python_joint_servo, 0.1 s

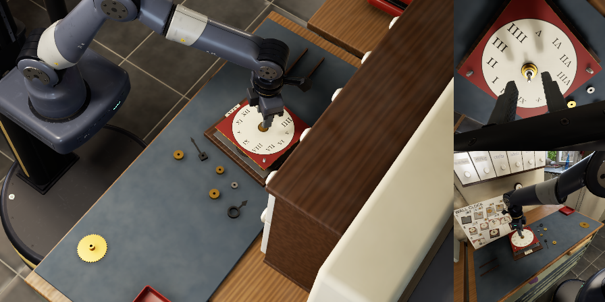R joints -23 44 62 0 74 -29, 564 211 120, 0 0 -100, 78 -62 0, 34. Torso joints 504. Base. Camera 991 -560 1478, -28 41 -87, 81 59 1
arm.servo_j([-0.394, 0.759, 1.083, 0.003, 1.299, -0.503])
arm.gripper.move(0.034)
torso.move(0.504)
base.move(0.000, 0.000, 0.000)

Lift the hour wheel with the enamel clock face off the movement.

arm.servo_j([-0.394, 0.775, 1.103, 0.008, 1.260, -0.504])
